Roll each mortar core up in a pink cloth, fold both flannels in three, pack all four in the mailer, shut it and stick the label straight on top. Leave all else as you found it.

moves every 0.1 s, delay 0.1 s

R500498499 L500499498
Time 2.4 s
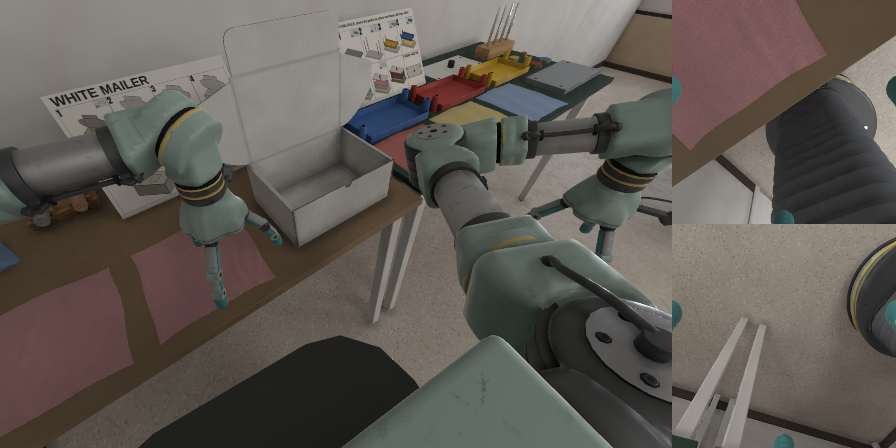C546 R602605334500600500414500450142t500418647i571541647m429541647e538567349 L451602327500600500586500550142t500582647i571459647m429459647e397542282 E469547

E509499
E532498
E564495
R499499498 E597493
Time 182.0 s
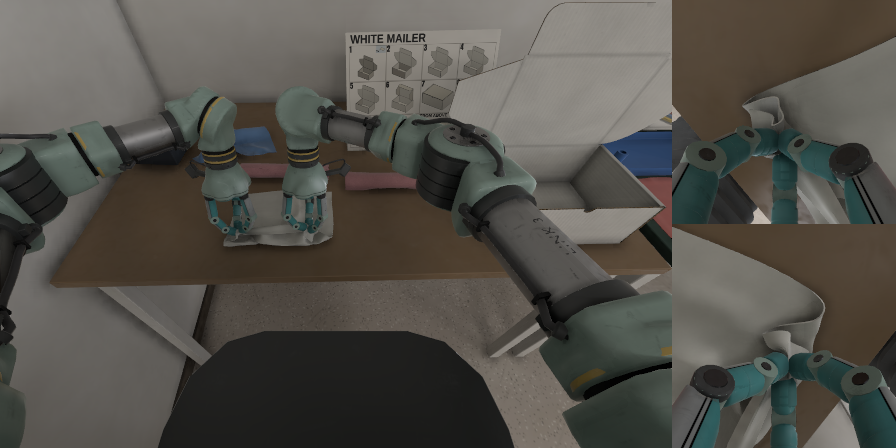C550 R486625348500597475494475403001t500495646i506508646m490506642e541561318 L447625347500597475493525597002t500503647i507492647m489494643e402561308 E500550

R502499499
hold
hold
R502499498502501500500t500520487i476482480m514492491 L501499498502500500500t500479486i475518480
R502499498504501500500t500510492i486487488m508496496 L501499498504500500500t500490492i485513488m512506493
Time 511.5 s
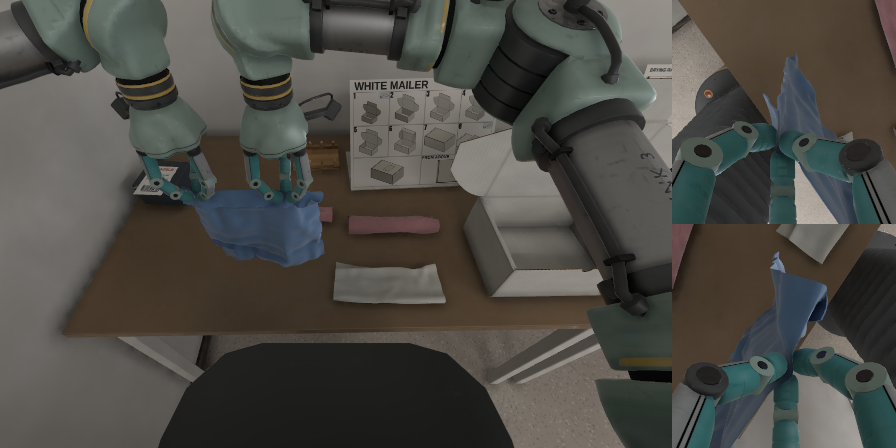C550 R477581336500600495500495400006t500494645i510508647m490508647e546526324 L441581335500600495500505600005t500505644i511492647m489492647e383532300 E500550

R501501465493500501500 L501501465493500500500
R501501465493500500500 L501501465493500500500
R501502465492500500500 L500502466493500500500
R501503467493500500500 L500503468492500500500
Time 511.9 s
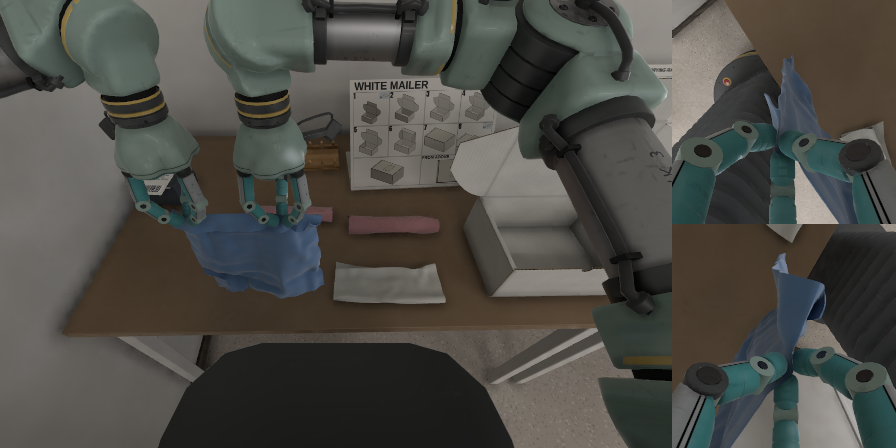C550 R477581324500599487500487401006t500494645i510508647m490508647e547526324 L441581323500599487500513599005t500505644i511492647m489492647e381534298 E500550

R501505470493500500500 L500505470492500500500
R501507473493500500500 L501507473492500500500
R501510475492500500500e499517504 L502510474493500500500
R501513476493500500500 L502513476493500500500
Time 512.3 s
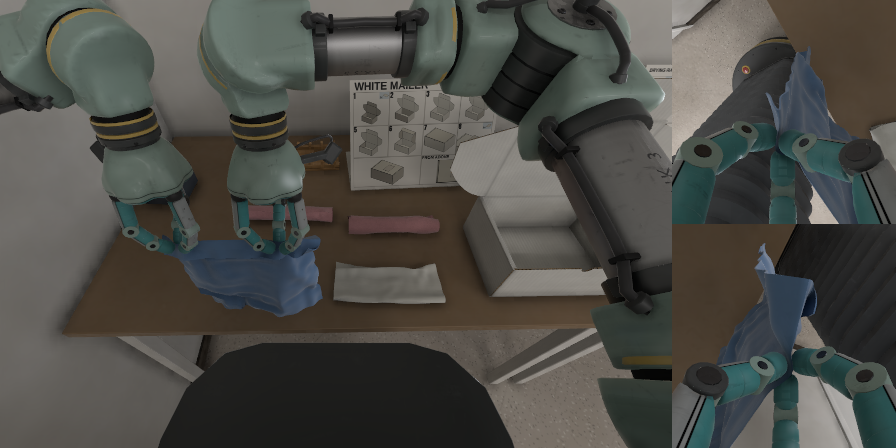C550 R477583313500598479500479402006t500494645i510508647m489508647e548527325 L441583313500598478500522598005t500505644i511492647m489492647e379536297 E500550

R501515477493500500500 L501515478494500500500
R501519481495500500500 L501518481495500500500
R501523485496500500500 L501522484
R501527490 L501527489498500501500
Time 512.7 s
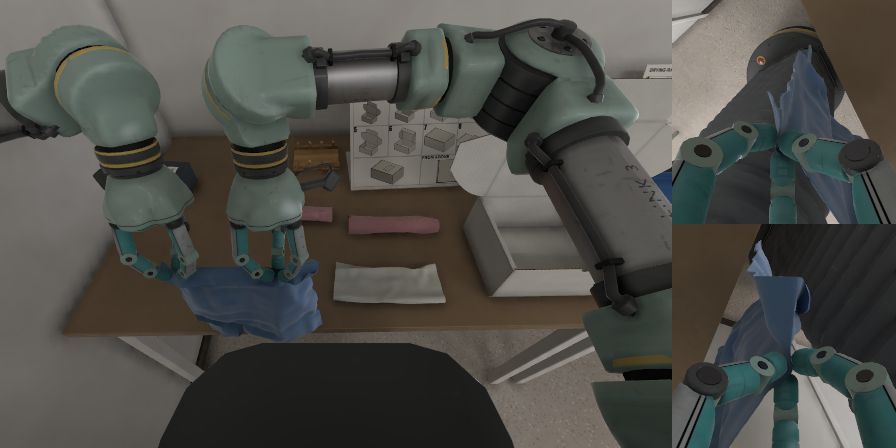C550 R477589305500596471500471404006t500494645i510508647m489508647e547533326 L441589305500596471500529596005t500505644i511492647m489492647e377541296 E500550

R501530493 L501531493
R501532496 L501533496
R502534497 L501533497
R502534497 L501533497
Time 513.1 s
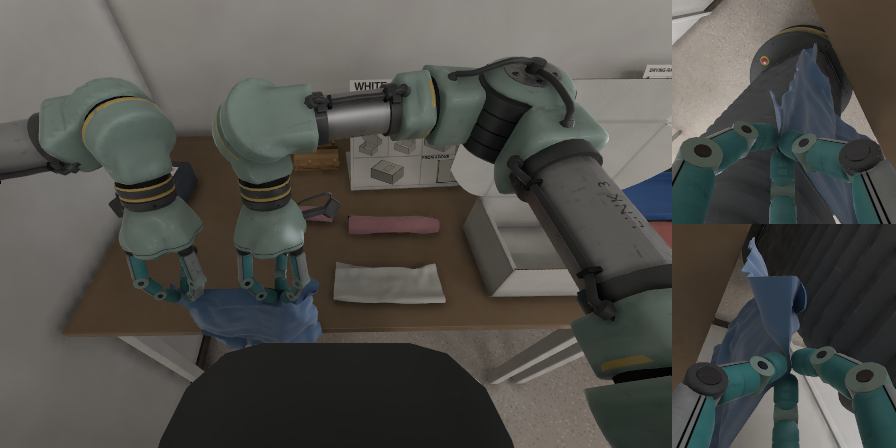C550 R477599302500595469500469405006t500494645i510508647m489508647e547542327 L442600302499595469500531595005t500505644i511492647m489492647e377548296 E500550

R502534497 L501533497
R501533498 L501533498
R501532499 L501532499
R501530501 L501530501
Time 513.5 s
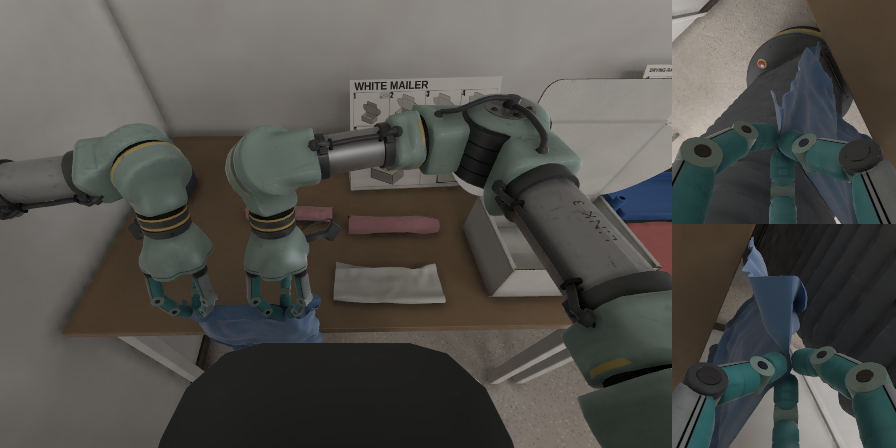C550 R477612302500595469500469405006t500494645i510508647m489508647e547552327 L442612302500595469500531595005t500505644i511492647m489492647e376555296 E500550

R501528504502500500500 L501528504502500500500
R502526507 L501525507
R501523510503500501500 L501523510503500500500
R502522513503500501500 L501521513503500500500
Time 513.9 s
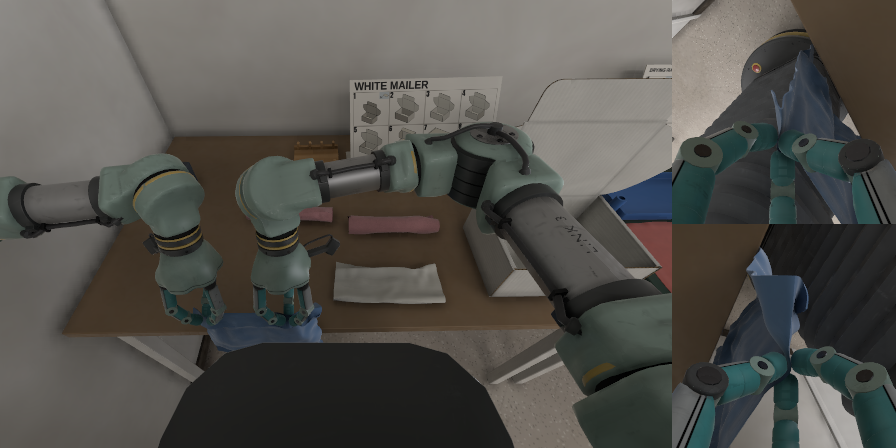C550 R477622303500595470500470405006t500494645i510508647m489508647e547560327 L442623303500595470500530595005t500505644i511492647m489492647e377560295 E500550

R502521515504500500500 L501521515504500500500
R501519518504500500500 L501519517504500500500
R501516517504500500500 L500516518504500500500
R501510512503500500500 L500510513503500500500
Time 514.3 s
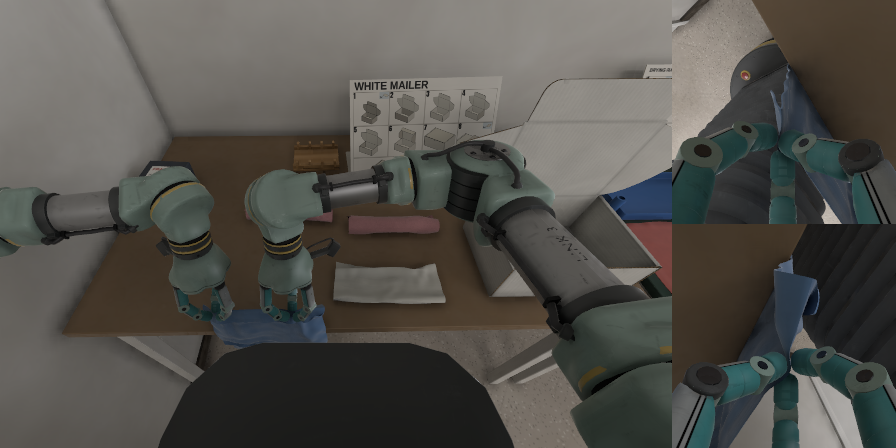C550 R477630309500596473500473404006t500494645i510508647m489508647e547566326 L442630309500596474500526596005t500505644i511492647m489492647e378564296 E500550

L501504506
R501500501
hold
hold
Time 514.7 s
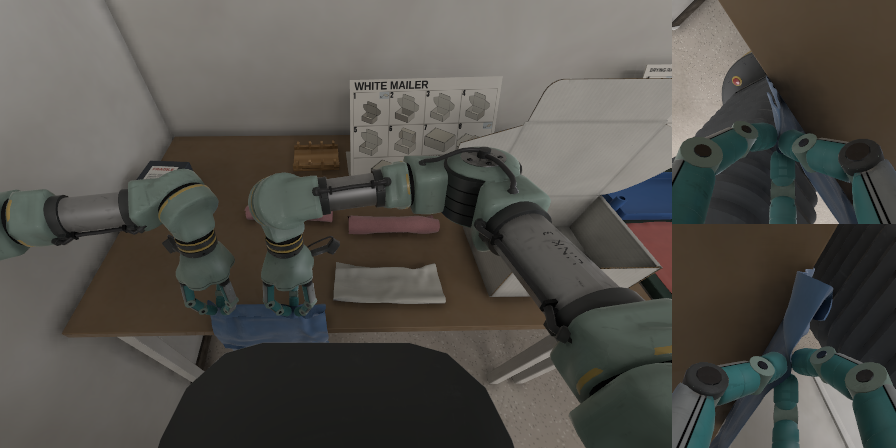C550 R477633312500597476500476403006t500494645i510508647m489508647e547567325 L441633312500597476500524597005t500505644i511492647m489492647e379565297 E500550

R501499500501500500500 L501499500
R501503508502500500500 L501502507502500500500
R501506516503500500500 L501506516503500500500
R502508522503500500500 L501508522504500500500
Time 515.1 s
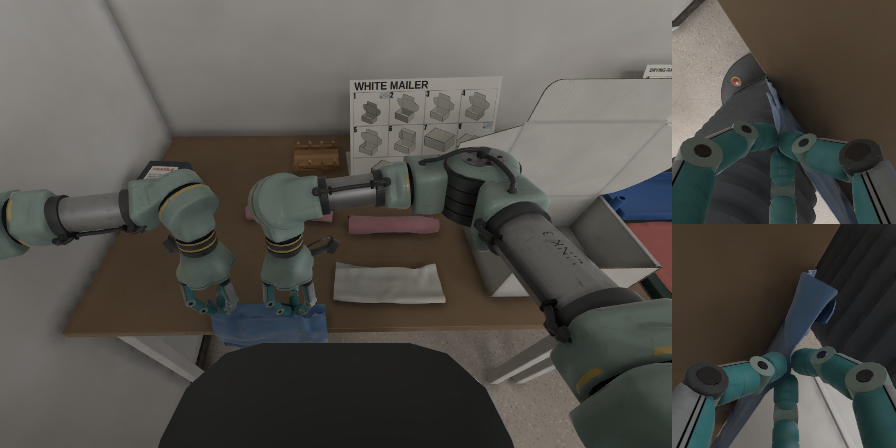C550 R477634313500597477500477403006t500494645i510508647m489508647e547568326 L441634313500597477500523597005t500505644i511492647m489492647e379565297 E500550

R501508524503500500500 L501509525
R501507525504500500500 L501507525504500500500
R501507525504500501500 L501506525504500500500
R502506525504500501500 L500505525504500500500
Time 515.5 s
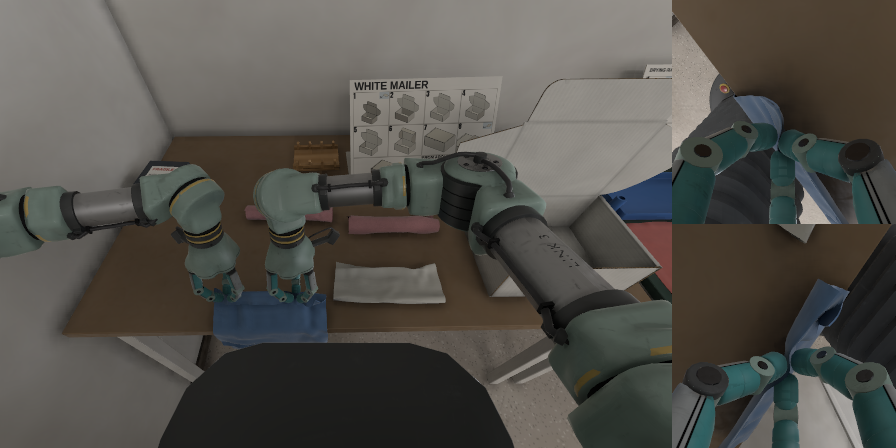C550 R477637322501598480500480402006t500494645i510508647m489508647e546569325 L442637322500598480500520598005t500505644i511492647m489492647e382566299 E500550

R502505525504500500500 L501505526504500500500
R501504526504500500500 L501504526504500500500
R501504526504500500500 L501504526
R501504526504500500500 L501504526504500500500
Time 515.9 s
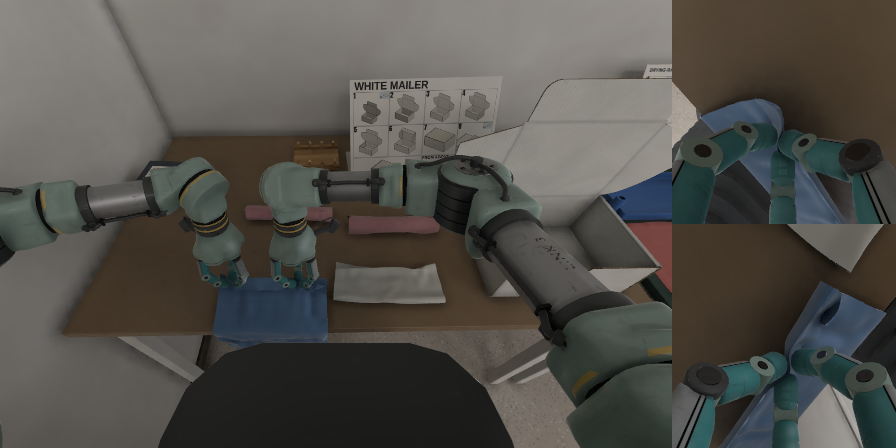C550 R477639331500599484500484401006t500494645i510508647m489508647e545571325 L441639331500599485500515599005t500505644i511492647m489492647e384567302 E500550

R501504526504500500500 L501504525504500500500
R501503525504500500500 L501503524504500500500
R502503524504500500500 L501503523504500500500
R502503522 L501503523504500500500
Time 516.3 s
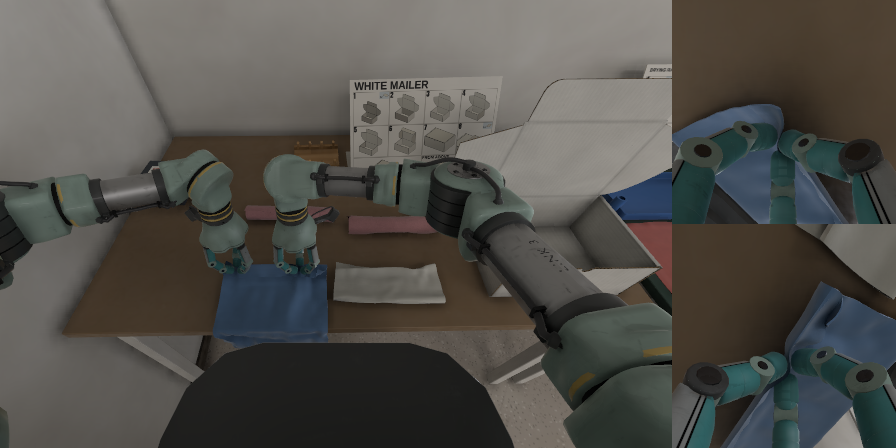C550 R477641341500599488500488401006t500494645i510508647m489508647e543572324 L441641340500599488500512599005t500505644i511492647m489492647e388568304 E500550

R501503521503500500500 L501503522504500500500
R501503520504500500500 L501502521503500500500
R501502520504500500500 L501502520504500501500
R501502520504500501500 L501501520
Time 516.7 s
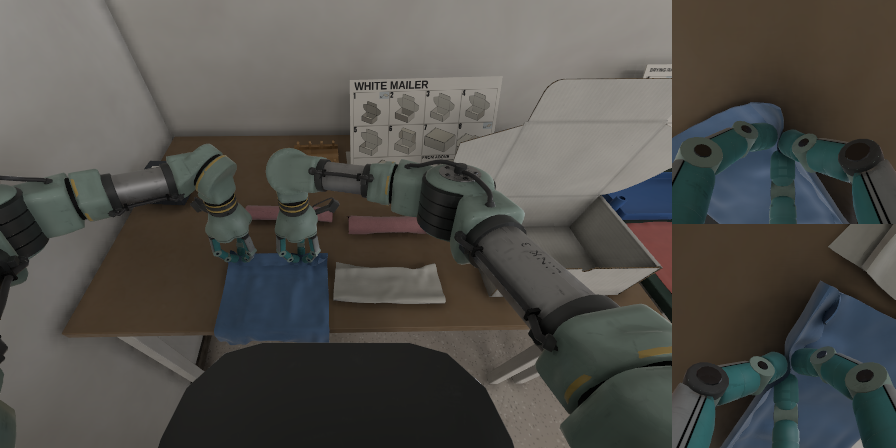C550 R477643349500600492501492400006t500494645i510508647m489508647e540573323 L441643349500600492500508600005t500505644i511492647m489492647e391568306 E500550

R501501520504500501500 L501501520504500500500
R502501520504500500500 L501501521504500500500
R502501520504500500500 L501502521504500500500
R501502520504500500500 L501502520504500500500
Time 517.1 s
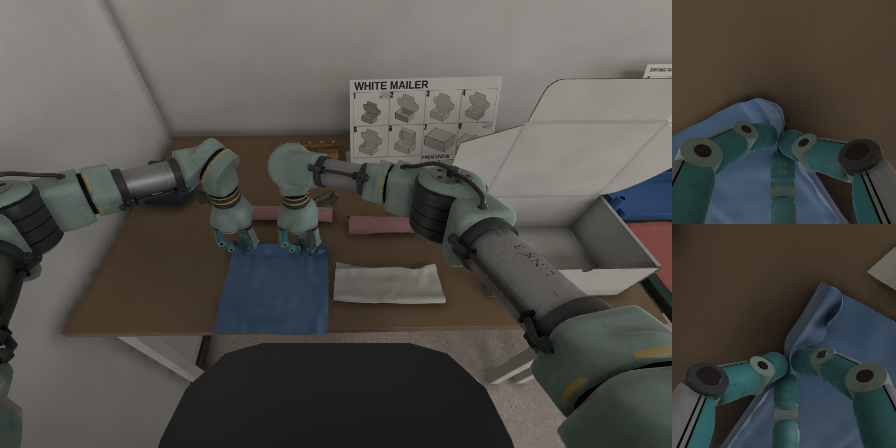C550 R477644357500600496501496400006t500494645i510508647m489508647e537574323 L441644357500600496500504600005t500505644i511492647m489492647e394569308 E500550

R501502520504500500500 L501502520504500500500
R501502520504500500500 L501502520504500500500
R501502519504500500500 L501502520504500500500
R502503517504500500500 L500502517504500500500
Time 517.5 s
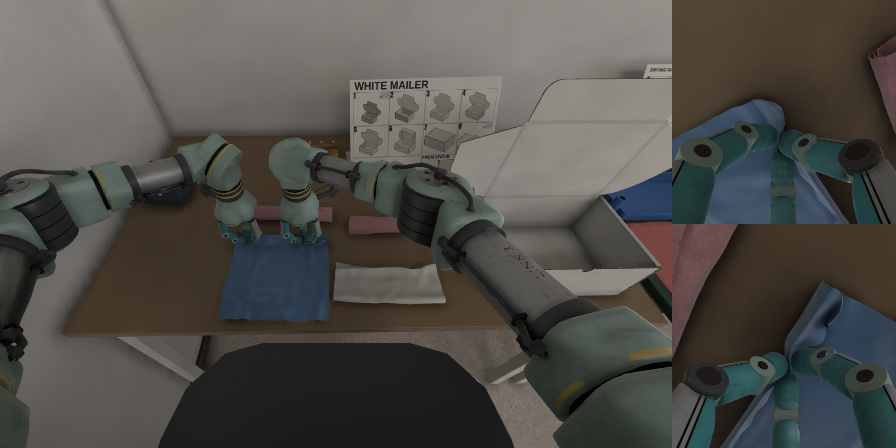C550 R477645365500600500501500400006t500494645i510508647m489508647e532574321 L441645364500600501500499600005t500505644i511492647m489492647e398570311 E500550

R502502513504500500500 L501502514504500500500
R502502511 L501502511
R502501509503500500500 L501502510503499501500
R501501506 L501502507
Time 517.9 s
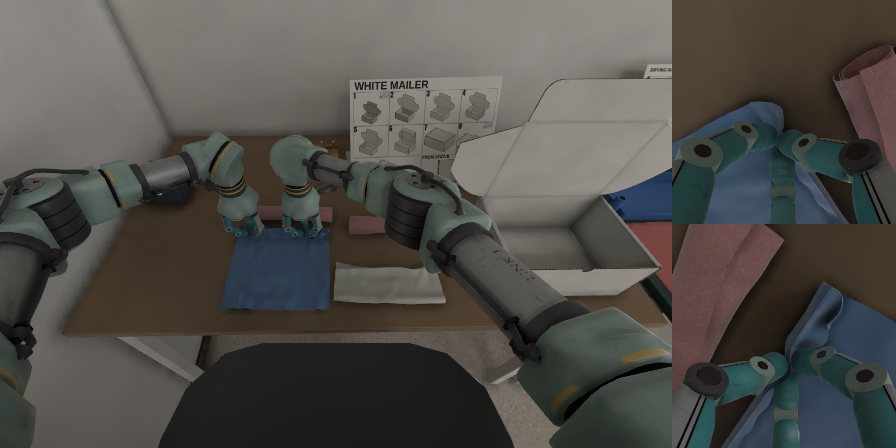C550 R477647371500600504501504400006t500494645i510508647m489508647e528574320 L441647370500600505500495600005t500505644i511492647m489492647e401571312 E500550

R502501504503500500500 L501501505502500500500
L501500502
hold
hold
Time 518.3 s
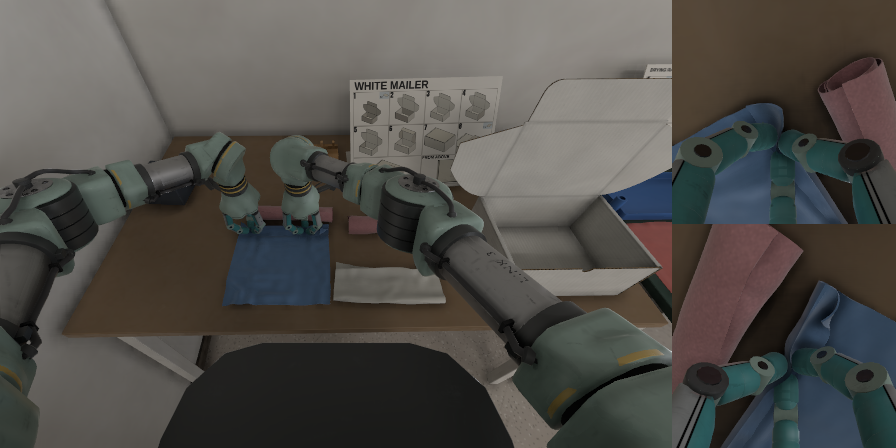C550 R477648373500600507501507400006t500494645i510508647m489508647e525574319 L441648373500600507500493600005t500505644i511492647m489492647e402571312 E500550

R502498498
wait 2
R501495497 L501495498
R501492497 L501492497
R502487495499501501500 L501488496
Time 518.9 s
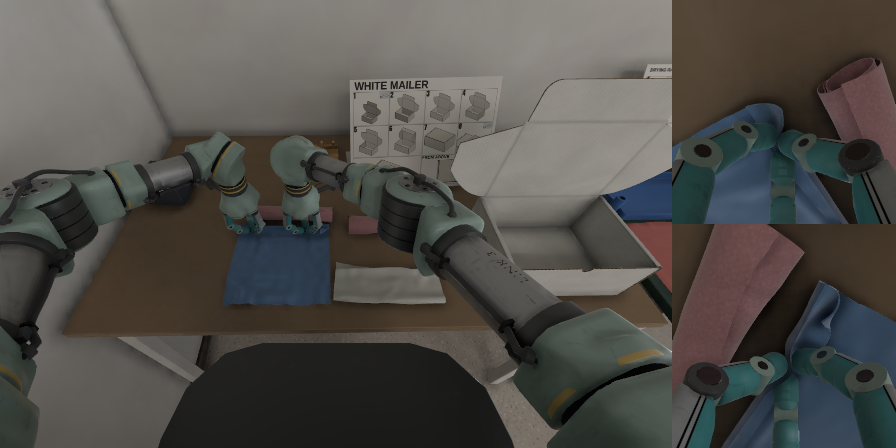C550 R477648373500600507501507400006t500494645i510508647m489508647e526574319 L441648373500600507500493600005t500505644i511492647m489492647e402571312 E500550

R502485492 L501485494499500500500
R502484490498500501500 L500484491
R501485487498500500500 L500485488498500500500
R501486485497500500500 L500488485497500501500
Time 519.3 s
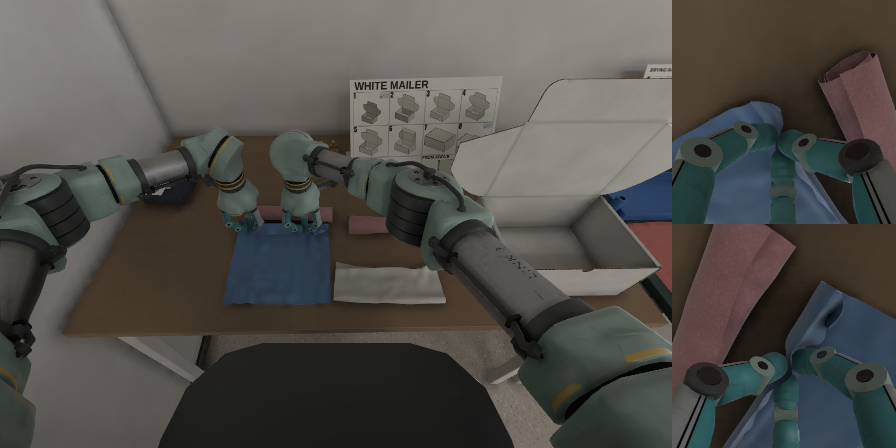C550 R477644372500600506500506400006t500494645i510508647m489508647e529573321 L441643371500600506500494600005t500504644i511492647m489492647e400569312 E500550

R501488482497500500500 L501489483497500501500
R502491481497500500500 L501491482497500500500
R502493480497500500500 L501492481497500500500
R502495479497500500500 L501495480497500500500
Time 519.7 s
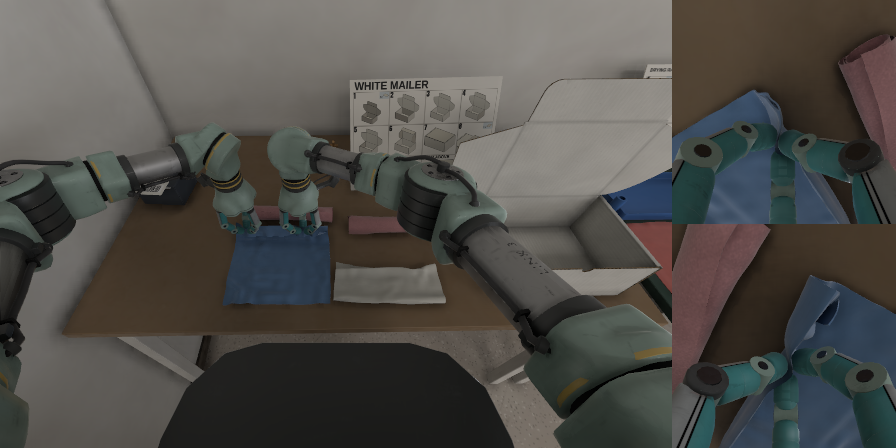C550 R477640366500600503500503400006t500494645i510508647m489508647e533571322 L441640366500600503500497600005t500504644i511492647m489492647e397566311 E500550

R501496479 L501496479
R501498479 L500498479
R501500479 L500500479499500500500
R501502479 L501502479
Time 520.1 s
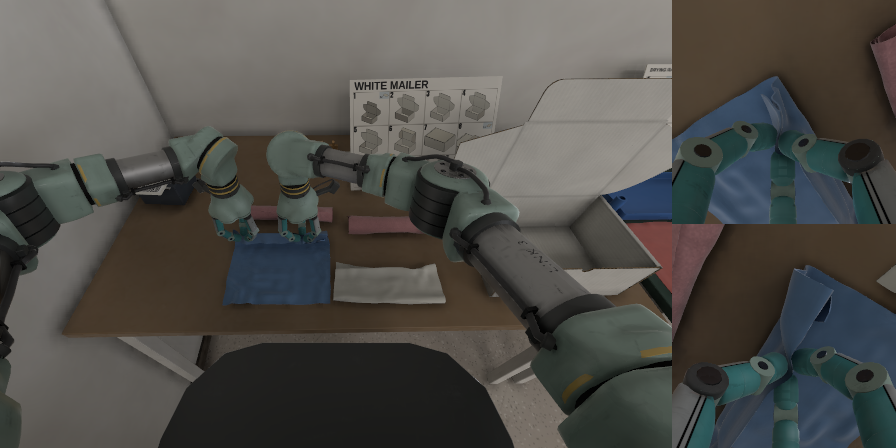C550 R477639360500600501500501400006t500494645i510508647m489508647e538571323 L441639359500600501500499600005t500504644i511492647m489492647e393566309 E500550

R501504479 L501504479
R501504480 L501505480
R502505481 L500505481
R502505483 L500505483
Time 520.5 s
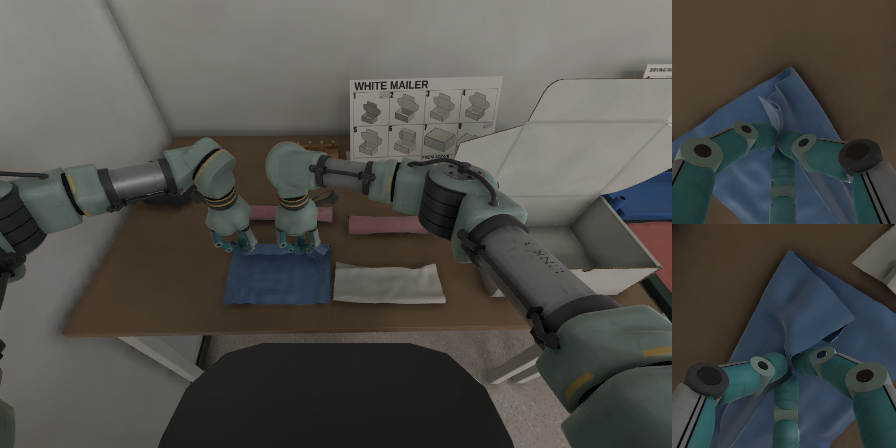C550 R477640353500600500500500400006t500494645i510508647m489508647e541573324 L441640352500600500500500600005t500504644i511492647m489492647e390567306 E500550

R501506485 L501505485
R501506487 L501506487
R501507489 L501507489
R501508492 L501508493
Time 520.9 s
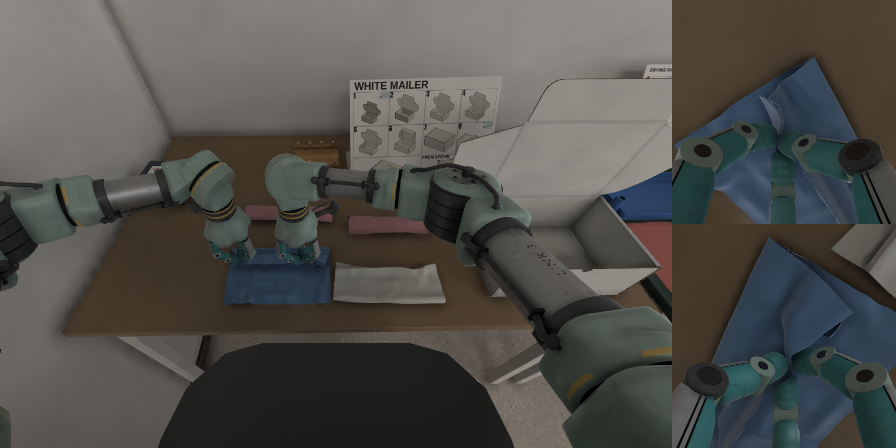C550 R477643348500600500500500400006t500494645i510508647m489508647e543575323 L441643347500600500500500600005t500505644i511492647m489492647e388568304 E500550

R501509495 L501509496501500500500
R501509499501500500500 L501509499
R501508500 L501508500502500500500
R501507502 L501506502
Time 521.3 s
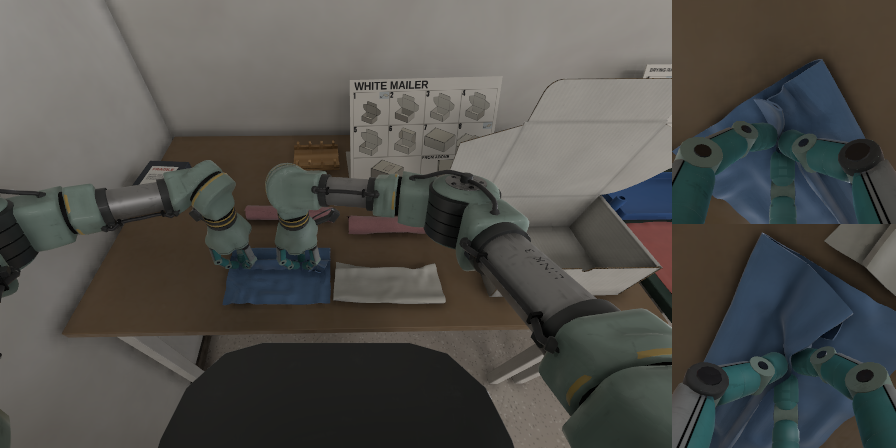C550 R477646346500600500500500400006t500494645i510508647m489508647e543577323 L441646346500600501500499600005t500504644i511492647m489492647e388571303 E500550

R501505502501500500500 L501505502
R501504502 L501504502
R501504501 L500504502
R501503501 L500503501
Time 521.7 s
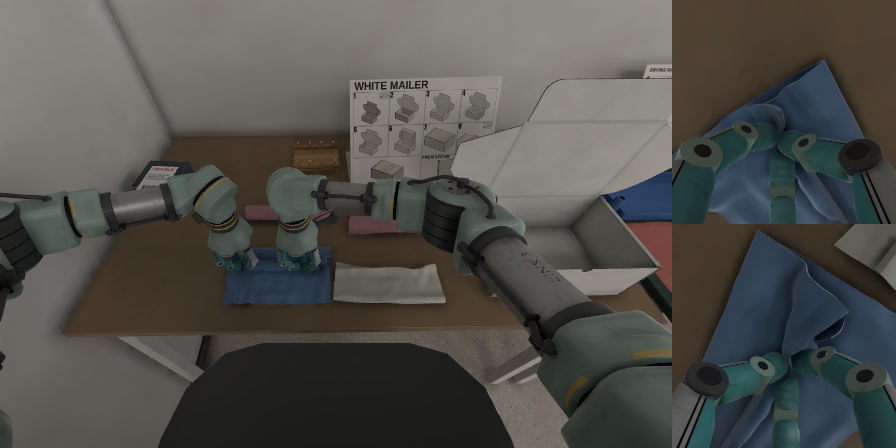C550 R477649347500600501500501400006t500494645i510508647m489508647e543579322 L441649347500600502500498600005t500504644i511492647m489492647e388572303 E500550

R501502500 L500503500
hold
hold
Lt500511502
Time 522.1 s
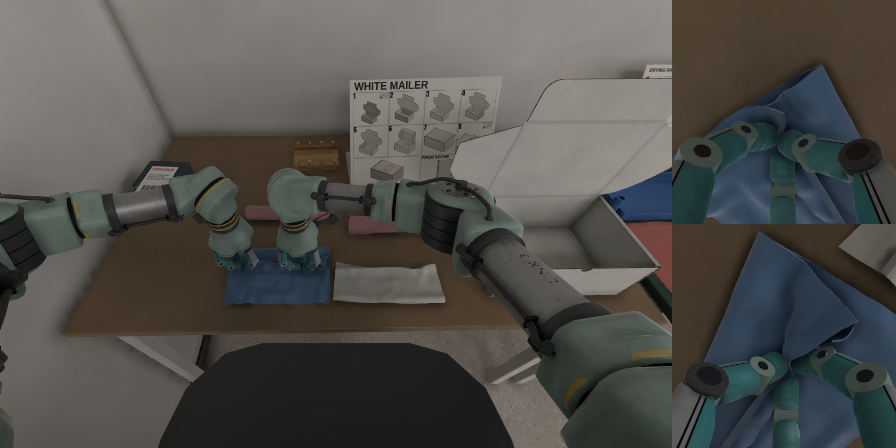C550 R477650348500600502500502400006t500494645i510508647m489508647e542579322 L441650347500600502500498600005t500504644i511492647m489492647e388573303 E500550

Lt500509500
R501501499 Lt500510501
L501500499t500512501
Lt500513502
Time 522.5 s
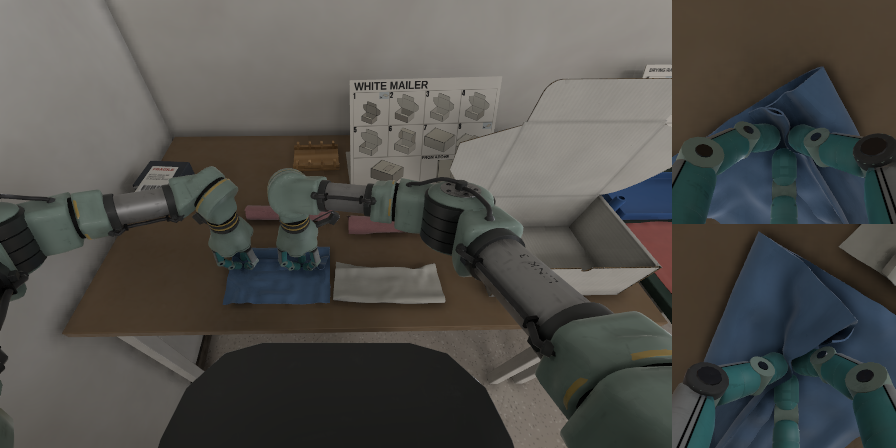C550 R477650348500600501500501400006t500494645i510508647m490508647e542579322 L441650348500600502500498600009t500513644i510494646m489494646e388573303 E500550

hold
hold
hold
hold
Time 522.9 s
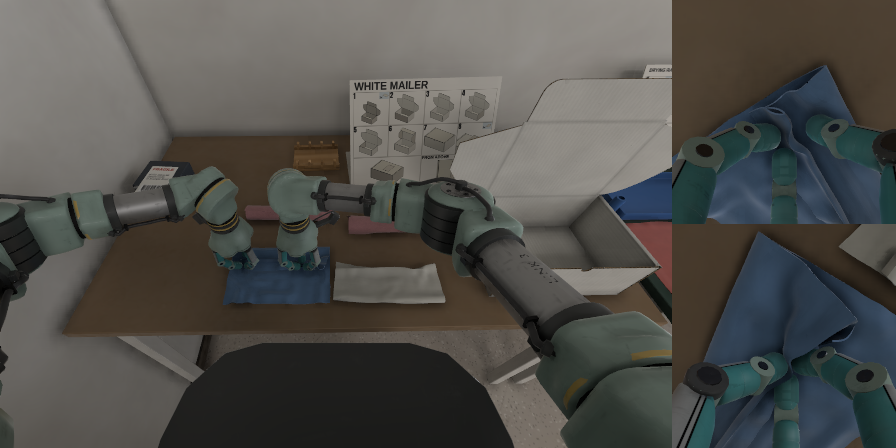C550 R477650348500600501500501400006t500494645i510508647m490508647e542579322 L441650347500600502500498600017t500526646i510494646m489494646e388573304 E500550

Rt500492499
Rt500493499
Rt500491500
Rt500488502
Rt500487502
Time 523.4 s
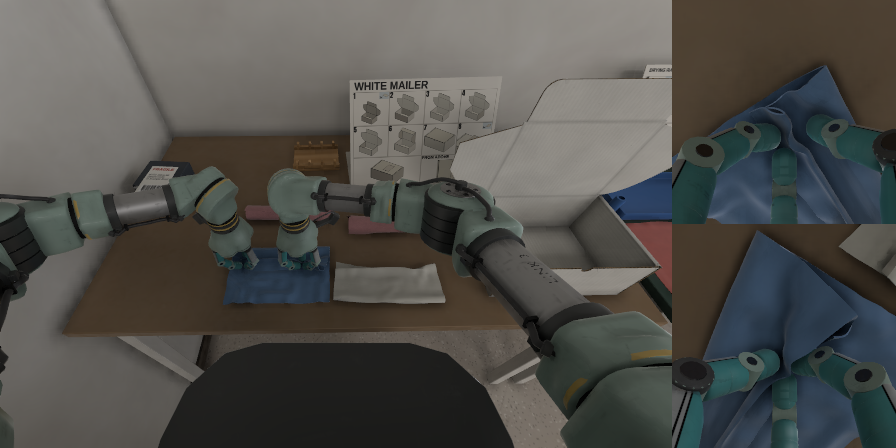C550 R477650348500600501500501400009t500487644i510507647m490506646e542579322 L441650347500600502500498600017t500526646i510494646m489494646e388573303 E500550

Rt500486502
Rt500486501
Rt500486500
Rt500486500
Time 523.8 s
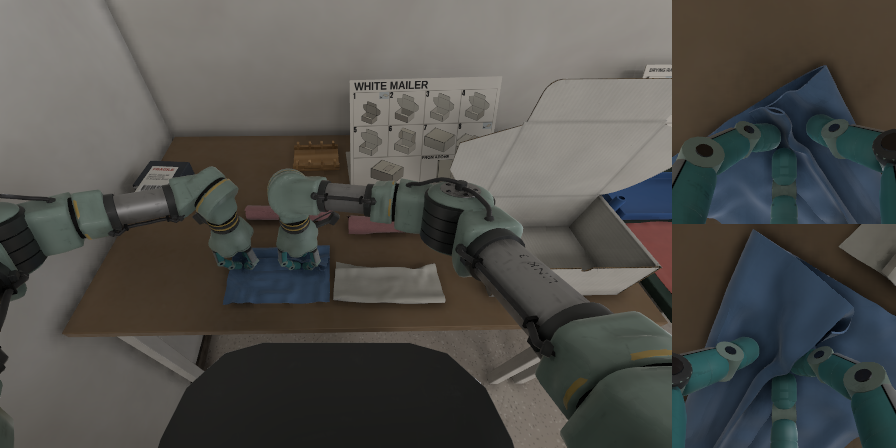C550 R477650348500600501500501400020t500469647i509506647m490506646e542579322 L441650347500600502500498600017t500526646i510494646m489494646e388573303 E500550

Rt500490500
hold
hold
hold
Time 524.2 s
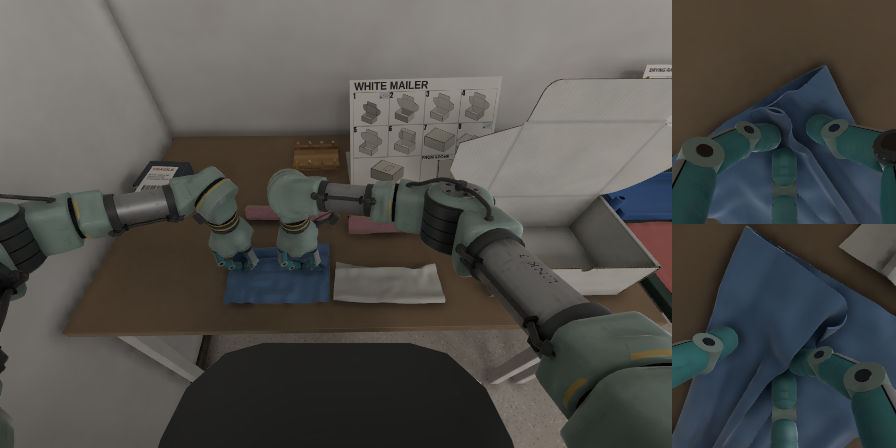C550 R477650348500600501500501400029t500455647i509506647m490506646e542579322 L441650347500600502500498600017t500526646i510494646m489494646e388573303 E500550

Lt500513500
Lt500514500
Lt500514500
Lt500509500
hold
